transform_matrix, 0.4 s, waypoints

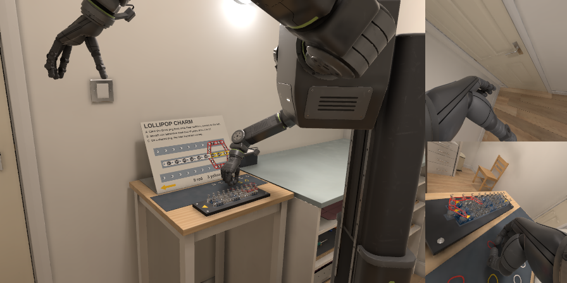R 238 -446 14, -6 4 -100, 54 84 0, 1, tips 15 29 90, 15 49 91, 5 36 62, -8 33 55, -18 33 50. L 568 70 461, 0 0 -100, -100 0 0, 81, tips 13 10 103, 18 -89 104, 3 -89 105, -11 -90 102, -24 -88 86. Base. Camera 238 682 466, 7 -97 -23, -100 -8 1
right matrix: -0.837 0.544 -0.060 0.238 0.542 0.839 0.042 -0.446 0.073 0.003 -0.997 0.014; gripper: 0.001; thumb: 0.015 0.029 0.090; index: 0.015 0.049 0.091; middle: 0.005 0.036 0.062; ring: -0.008 0.033 0.055; little: -0.018 0.033 0.050
left matrix: 0.000 -1.000 -0.002 0.568 -1.000 0.000 0.002 0.070 -0.002 0.002 -1.000 0.461; gripper: 0.081; thumb: 0.013 0.010 0.103; index: 0.018 -0.089 0.104; middle: 0.003 -0.089 0.105; ring: -0.011 -0.090 0.102; little: -0.024 -0.088 0.086
base: 0.000 0.000 0.000

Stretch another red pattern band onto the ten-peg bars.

right matrix: -0.801 0.595 -0.059 0.238 0.594 0.803 0.043 -0.445 0.073 -0.001 -0.997 -0.001; gripper: 0.000; thumb: 0.014 0.032 0.089; index: 0.015 0.045 0.090; middle: 0.005 0.036 0.061; ring: -0.008 0.034 0.054; little: -0.018 0.033 0.049
left matrix: 0.000 -1.000 -0.002 0.569 -1.000 0.000 0.002 0.070 -0.002 0.002 -1.000 0.461
